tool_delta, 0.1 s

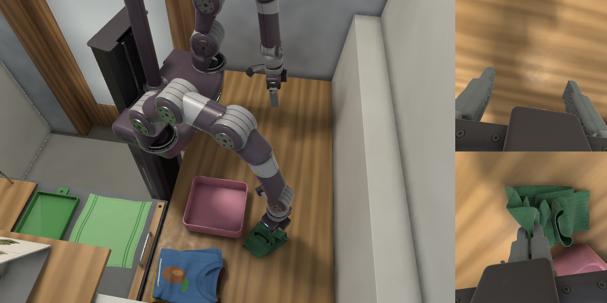R 146 1079 416, 1 100 -1, -71 0 -71, 7. L 182 954 912, 18 98 -4, -18 -1 -98, 92. Base. Camera 1957, -1 83 56, 100 1 0

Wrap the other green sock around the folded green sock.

R501514499499499508499 B500500500
